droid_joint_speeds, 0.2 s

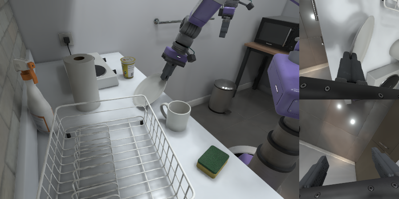R joints 2 15 -7 117 -25 47 8, 390 -265 246, 0 0 -100, 0 100 0, 94. L joints -7 57 7 92 -73 45 18, 564 112 113, 30 25 -92, 70 60 40, 4. Torso joints 288. Camera 338 773 463, 34 -76 -56, -90 -42 3

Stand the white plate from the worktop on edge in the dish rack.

[0.00, 0.00, 0.00, 0.00, 0.00, 0.00, 0.00, 0.00, 0.48, -0.06, 0.55, -0.54, 0.99, 0.46, -1.30, 1.00, 0.000]
